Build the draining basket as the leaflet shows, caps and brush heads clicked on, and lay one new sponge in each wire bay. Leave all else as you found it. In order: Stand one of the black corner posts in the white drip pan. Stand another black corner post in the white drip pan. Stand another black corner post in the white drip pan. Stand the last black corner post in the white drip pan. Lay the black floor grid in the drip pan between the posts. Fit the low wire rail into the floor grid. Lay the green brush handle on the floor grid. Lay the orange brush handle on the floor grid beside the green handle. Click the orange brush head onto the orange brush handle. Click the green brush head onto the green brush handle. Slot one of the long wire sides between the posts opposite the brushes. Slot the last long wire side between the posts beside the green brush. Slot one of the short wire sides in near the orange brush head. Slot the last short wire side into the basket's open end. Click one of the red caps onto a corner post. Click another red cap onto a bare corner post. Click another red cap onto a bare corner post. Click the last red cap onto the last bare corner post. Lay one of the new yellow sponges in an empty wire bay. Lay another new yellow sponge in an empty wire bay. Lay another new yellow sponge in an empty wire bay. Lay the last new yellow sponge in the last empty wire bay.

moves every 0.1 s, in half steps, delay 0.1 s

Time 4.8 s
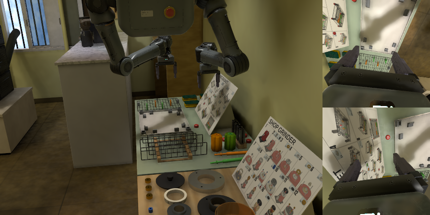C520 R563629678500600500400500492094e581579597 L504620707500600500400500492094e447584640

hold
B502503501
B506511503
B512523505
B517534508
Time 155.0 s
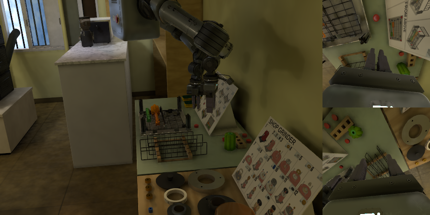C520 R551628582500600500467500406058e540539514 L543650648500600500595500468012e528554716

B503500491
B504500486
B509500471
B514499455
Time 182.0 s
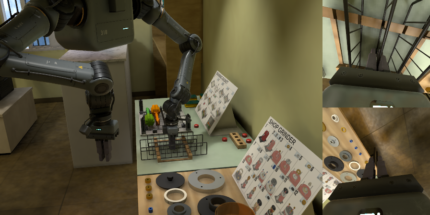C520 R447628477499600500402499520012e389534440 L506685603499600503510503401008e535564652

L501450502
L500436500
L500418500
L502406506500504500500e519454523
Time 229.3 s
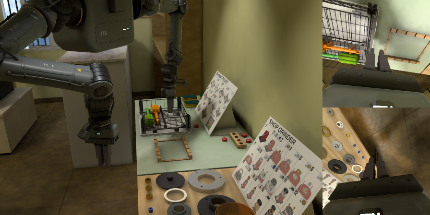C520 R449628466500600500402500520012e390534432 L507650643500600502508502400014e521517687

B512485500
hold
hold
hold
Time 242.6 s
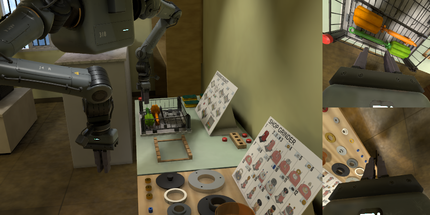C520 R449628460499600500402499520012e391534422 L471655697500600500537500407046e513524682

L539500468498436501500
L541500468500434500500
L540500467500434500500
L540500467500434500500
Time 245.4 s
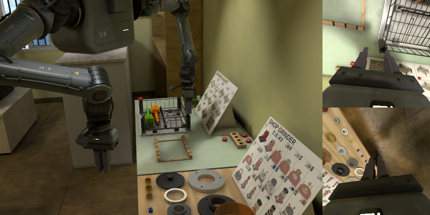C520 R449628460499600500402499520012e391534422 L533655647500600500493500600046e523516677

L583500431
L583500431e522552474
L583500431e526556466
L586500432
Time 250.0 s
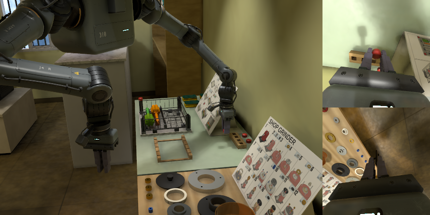C520 R449628460499600500402499520012e391534422 L577671619500600500491500600026e534553653

L491398486
L475406508
L453438544
L438470572
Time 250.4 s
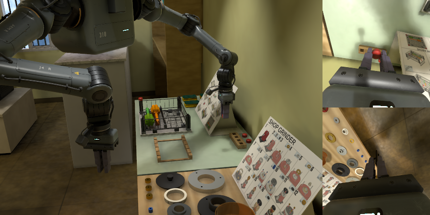C520 R449628459500600500402500520012e391534422 L573649618501600500491500600026e534540662

L431490586
L432498587
L436500589
L439500592
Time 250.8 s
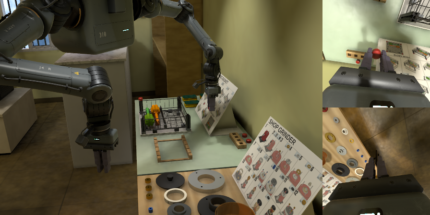C520 R449628460499600500402499520012e391534422 L558647637500600500491500600026e527523674

L445500597
L452500599
L460500603
L467500605
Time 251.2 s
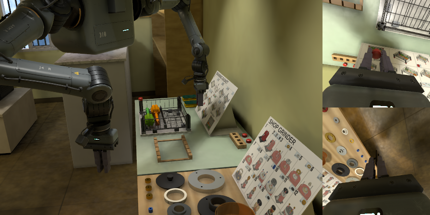C520 R449628460499600500402499520012e391534422 L546647658500600500491500600026e523509677

L471500607
L471500607
L471500607
L470500605
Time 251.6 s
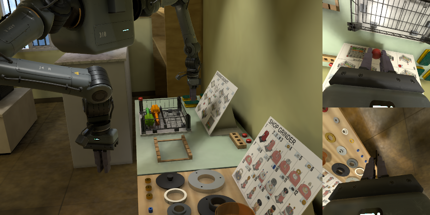C520 R449628460499600500402499520012e391534422 L540647682500600500491500600026e522504678

L470500605
L470500608
L471500607
L470500605
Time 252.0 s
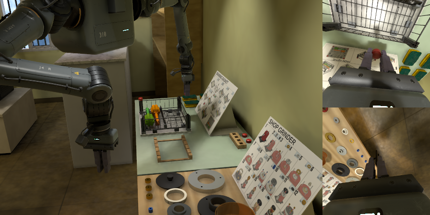C520 R449628460499600500402499520012e391534422 L533647706500600500491500600026e522506678

L470502605502500499500
L472502604
L474500594
L480502579
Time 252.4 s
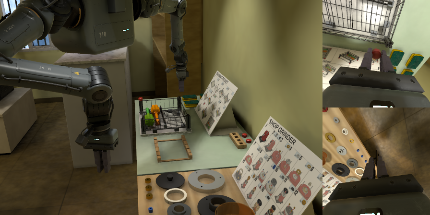C520 R449628460499600500402499520012e391534422 L526647729500600500491500600026e519516680

L485510551
L492520525
L499524511
L500524503
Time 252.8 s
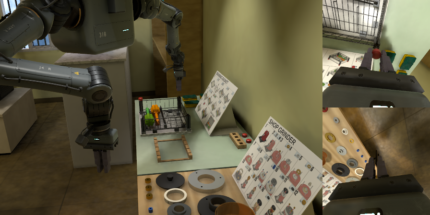C520 R449628459499600500402499520012e391534422 L524650739500600500491500600026e514529681

L500514500
hold
hold
hold
hold
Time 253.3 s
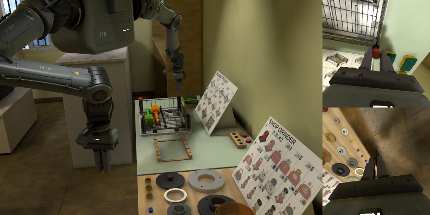C520 R449628460499600500402499520012e391534422 L524653739500600500491500600026e512533680

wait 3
L500510500
L502522499
L500526497498500501500
L502524499
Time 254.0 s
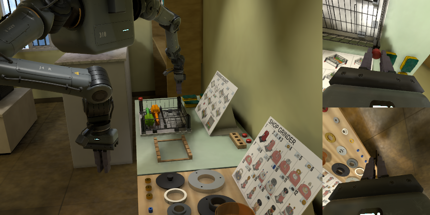C520 R449628459499600500402499520012e391534422 L524656739500600500491500600026e511536680

L500518500
L500514500
L501512502
L500512500
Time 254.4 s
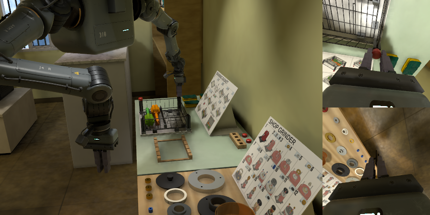C520 R449628460499600500402499520012e391534422 L524659739500600499491501600026e508541679

hold
L500502500
hold
hold
L499506498
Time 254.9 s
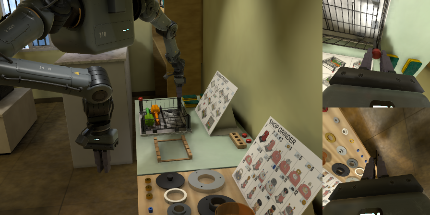C520 R449628460499600500402499520012e391534422 L524661739500600500491500600026e506544679

L499512498502498499500
L499516498
L499520496500500500500
L496520493
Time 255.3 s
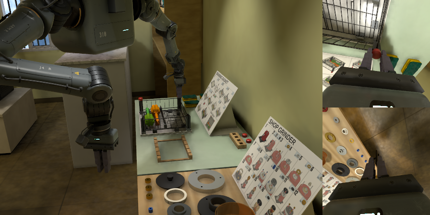C520 R449628460500600500402500520012e391534422 L524661739500600500491500600026e505545678

hold
hold
L499510496
L500502500500500500514
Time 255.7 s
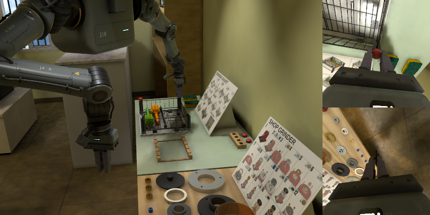C520 R449628460499600500402499520012e391534422 L524662739500600500491500600026e505546678

hold
L500500500
hold
hold
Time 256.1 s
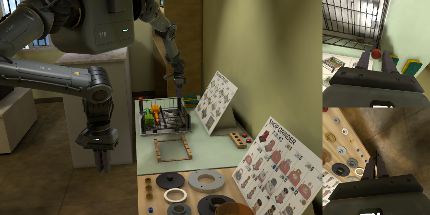C520 R449628460499600500402499520012e391534422 L524662739500600499491501600040e505546679

hold
L501498502
L501482502
L500464500500500500506
L501446502
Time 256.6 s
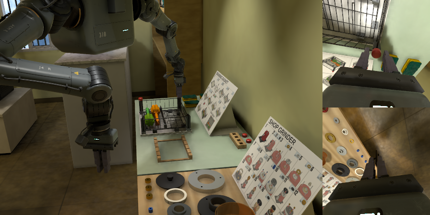C520 R449628459499600500402499520012e391534422 L524659739500600500491500600040e506543679

L502442493
L511456463500500497500
L517472429501500494500
L519486404499500493500
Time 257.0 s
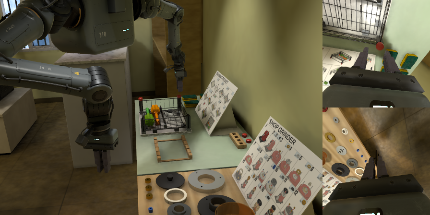C520 R449628460499600500402499520012e391534422 L526648734502600500491500600046e516525680

L522496394499500493500
L522502391499500493500
L523502393501500492500
L523500393501500492500
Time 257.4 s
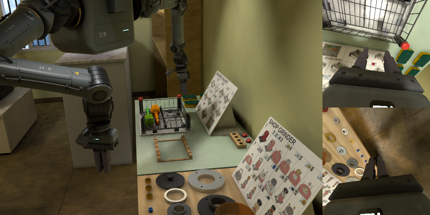C520 R449628459499600500402499520012e391534422 L531647711508600501491500600046e521509679

L523500393499500493500
L524500394499500493500
L524500394500500490500
L523500396500500490500
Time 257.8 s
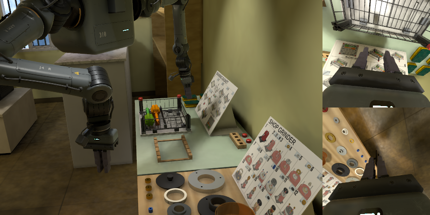C520 R449628460499600500402499520012e391534422 L536647687515599501491500600046e522503678

L523502396501500492500
L524502394501500492500
L526500393501500492500
L524498394499500493500
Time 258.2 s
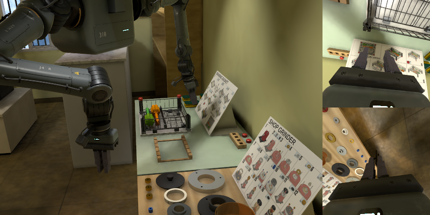C520 R449628459499600500402499520012e391534422 L542647663522598502491500600046e522504678

L527500395498500491500
L537500400500500490500
L549500405501500492500
L565500415501500492500
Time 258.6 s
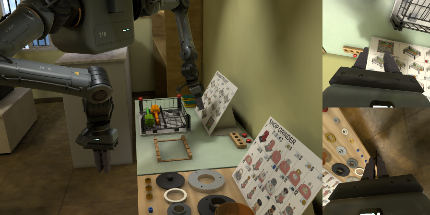C520 R449628459499600500402499520012e391534422 L549647641528596502491501600046e523511678

L578500425502500490500
L587498436501500492500
L591500441501500492500
L595506445501500492500
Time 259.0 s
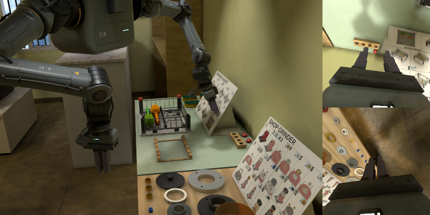C520 R449628459499600500402499520012e391534422 L567647625535594503492500600046e526524675

L594514451501500492500
L594528464501500494500
L592544476499500496500
L586558488
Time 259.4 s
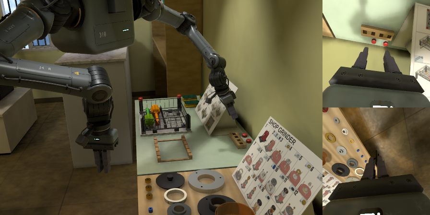C520 R449628459499600500402500520012e391534422 L591653615540592503492500600046e530542664

L578568500
L563564505502500499500
L551556505
L532544505
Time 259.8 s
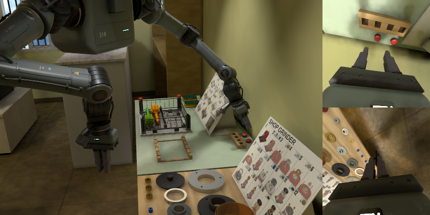C520 R449628459499600500402499520012e391534422 L604665614540592503491500600046e533552655

L514534504
L503528503
L500526500
L500516500
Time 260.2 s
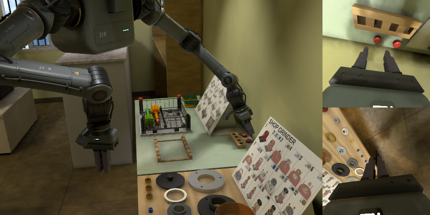C520 R449628460499600500402499520012e391534422 L607673615540591503492500600046e534558648

hold
hold
hold
hold
hold
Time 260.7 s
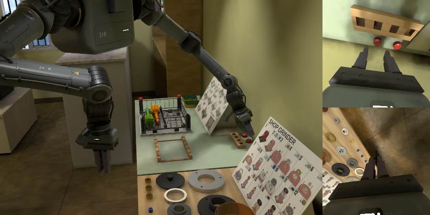C520 R449628459499600500402499520012e391534422 L607674615540591504492500600046e533560646

hold
L501516502
L503532500
L500540497
L500540500
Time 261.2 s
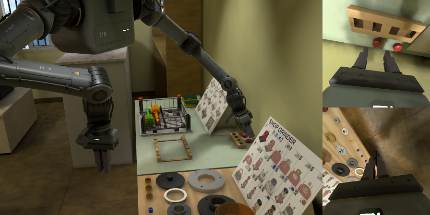C520 R449628460499600500402499520012e391534422 L608678615540591503491500600046e533562644

L498534501
L498524501
L500512500
hold
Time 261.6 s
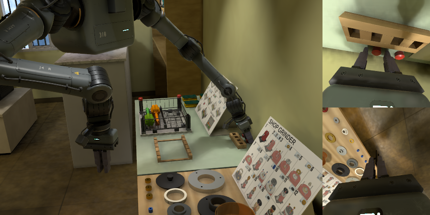C520 R449628459499600500402499520012e391534422 L608685615540591503492500600046e533567637

hold
L500500500500500500460
L500500500500500500460
L500500500500500500460
hold
L500500500500500500460
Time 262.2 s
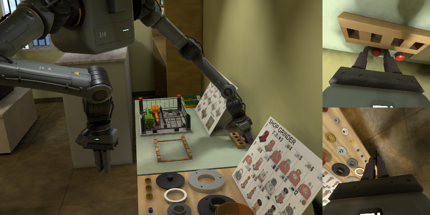C520 R449628460499600500402499520012e391534422 L608686615541591504492500600040e533567637

hold
hold
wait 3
L497482497e507482518
L494460492
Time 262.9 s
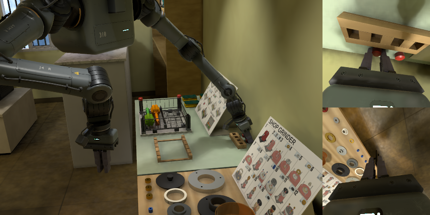C520 R449628459499600500402499520012e391534422 L608686615541591504492500600025e533567637

L486438483
L473426470
L465416461
L464408457
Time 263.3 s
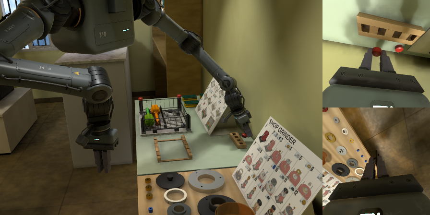C520 R449628460499600500402499520012e391534422 L604673611541591504491500600025e533559648

L458408459500502500500
L448414465500506503500e502452537
L429430483501516504500e497444544
L412448503501524504500
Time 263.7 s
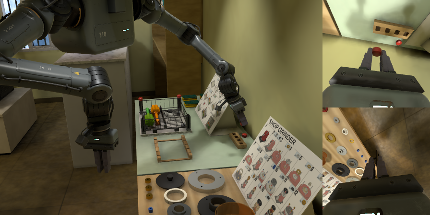C520 R449628459499600500402499520012e391534422 L594653602541591503494500600025e533549658

L398476524502532506500
L396494537502536506500
L397500541501538507500
L397500541501538507500
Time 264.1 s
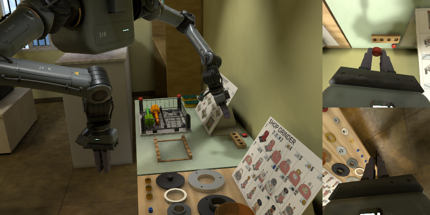C520 R449628460499600500402499520012e391534422 L573646606537593495517498599025e529535669

L397502541501538504500
L397502541501538504500
L398502543502536506500
L398500543501536504500
